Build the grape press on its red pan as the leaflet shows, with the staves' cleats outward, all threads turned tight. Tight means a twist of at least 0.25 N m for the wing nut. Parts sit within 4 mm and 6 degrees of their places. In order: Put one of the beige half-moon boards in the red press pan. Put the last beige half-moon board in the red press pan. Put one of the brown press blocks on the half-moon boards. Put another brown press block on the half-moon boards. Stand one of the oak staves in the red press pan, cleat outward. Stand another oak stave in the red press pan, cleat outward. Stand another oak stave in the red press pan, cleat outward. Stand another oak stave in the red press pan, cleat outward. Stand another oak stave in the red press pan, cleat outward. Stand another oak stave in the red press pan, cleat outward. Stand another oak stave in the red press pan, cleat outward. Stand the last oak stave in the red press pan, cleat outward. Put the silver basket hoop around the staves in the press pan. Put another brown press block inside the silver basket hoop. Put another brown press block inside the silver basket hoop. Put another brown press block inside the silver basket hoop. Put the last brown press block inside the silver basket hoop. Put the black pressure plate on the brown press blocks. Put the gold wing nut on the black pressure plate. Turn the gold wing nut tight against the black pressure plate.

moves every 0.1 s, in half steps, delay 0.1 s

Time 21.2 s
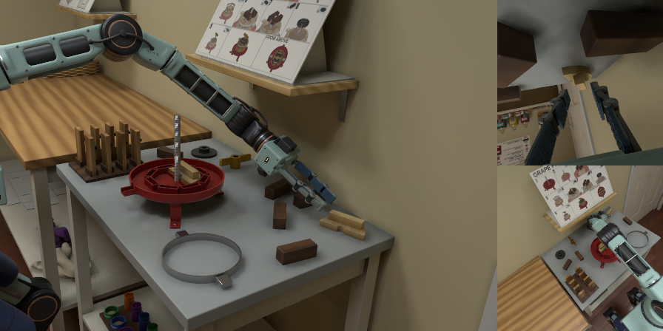C522 R550623509571550451558499582041e429540529

R529522479
R525518482
R520512488
R510508494
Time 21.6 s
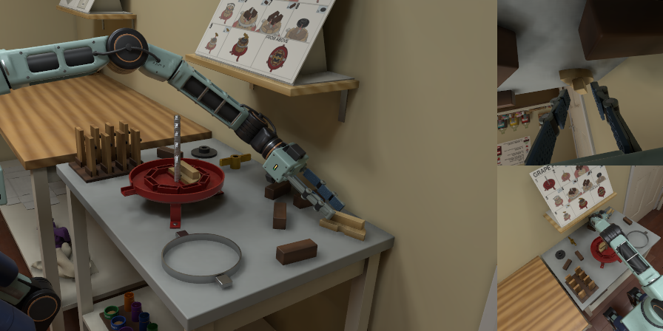C522 R556628505570550449559500581041e434548524

R504504497
hold
hold
R500498500500500500460
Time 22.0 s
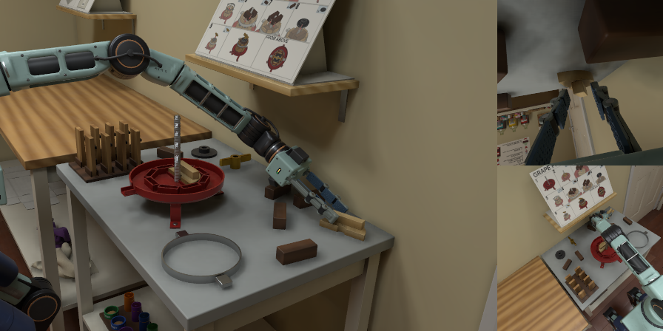C522 R557628505570550450558500581041e434548524

R499498502500500500460
R500500500500500500460
R500500500500500500464
hold
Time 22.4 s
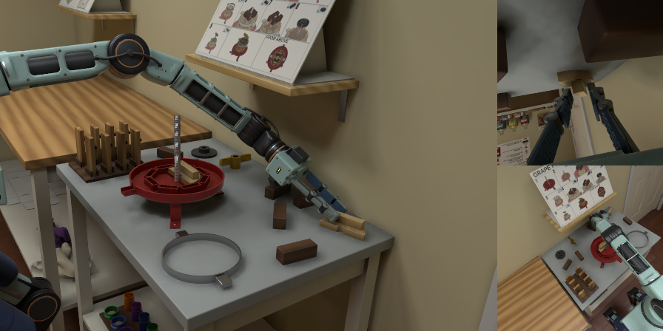C522 R557628505570550450558500581018e434548524

hold
hold
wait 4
R500498500
hold
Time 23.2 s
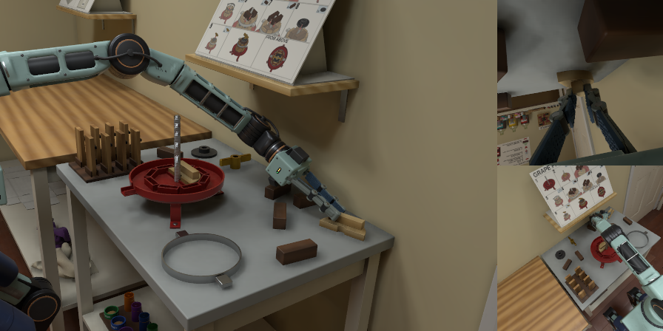C522 R557628505570550450558500581017e434548524

hold
hold
R494482499506502497500
R485464494513504493500
R468456488526508489500
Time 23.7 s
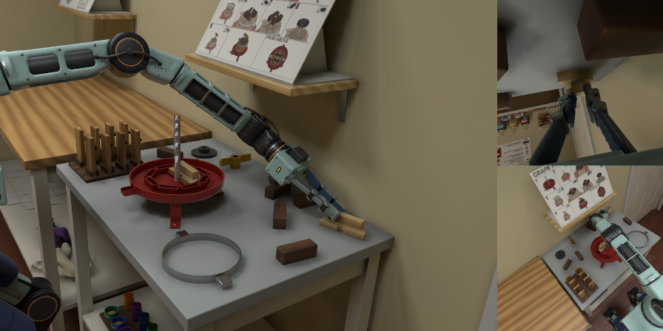C522 R556625505571551451559496581017e432542525

R451464481540514485500
R438466477551518484500
R433468477559524486500
R433470477561528491500
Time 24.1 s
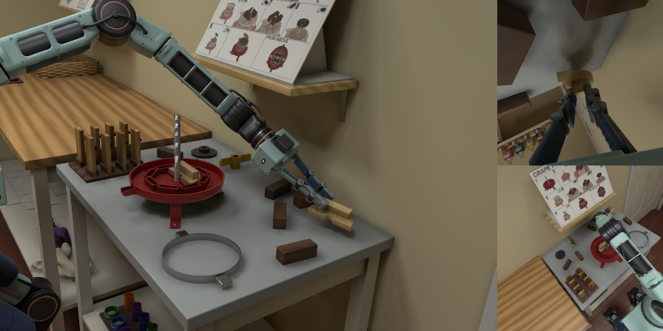C522 R545617500572557461565464567017e422523529

R434472479563532497500
R435472482562534503500
R439472484560536506500
R439470487561538509500
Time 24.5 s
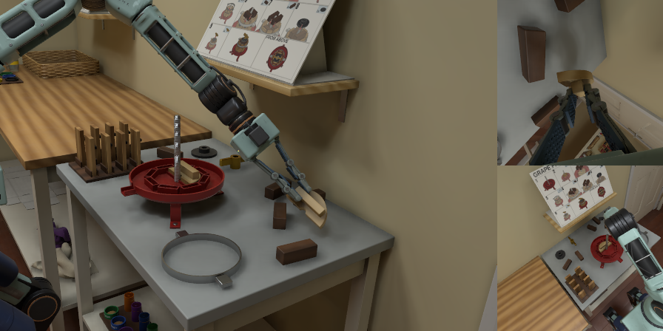C522 R530611496566571474575440527017e416503514

R440468489559540513500
R442466490556542518500
R441468492556544522500
R442468495552544525500
